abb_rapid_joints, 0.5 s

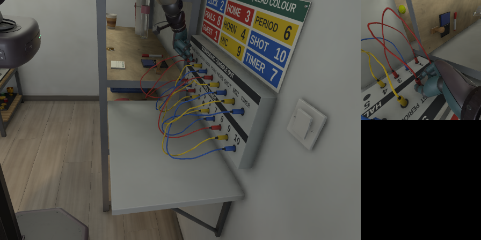R joints -3 62 31 70 -46 28 -67, 704 223 275, 62 -35 -70, -9 86 -51, 6, tips 17 33 125, 16 61 127, 7 46 63, -10 43 55, -22 42 51. Torso joints 947. Base. Camera 350 -807 607, 28 81 -51, 96 -25 13
MoveAbsJ [-3.3,61.7,31.4,70.4,-45.8,27.6,-67.2], vmax, fine, tool0;
g_MoveTo 5.7;
Set_thumb [17.0,32.6,124.6];
Set_index [16.1,61.1,126.8];
Set_middle [6.6,45.6,62.9];
Set_ring [-9.9,43.2,55.4];
Set_little [-21.8,41.8,50.8];
Set_torso [946.9];
Set_base [0.0,0.0,0.0];

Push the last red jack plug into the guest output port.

MoveAbsJ [-4.0,58.6,29.3,76.0,-46.6,24.5,-63.6], vmax, fine, tool0;
g_MoveTo 11.6;
Set_thumb [15.7,28.0,124.3];
Set_index [15.1,65.1,125.4];
Set_middle [6.7,44.0,68.8];
Set_ring [-9.8,42.0,62.4];
Set_little [-21.0,39.6,57.3];
Set_base [-0.1,-0.1,0.0];
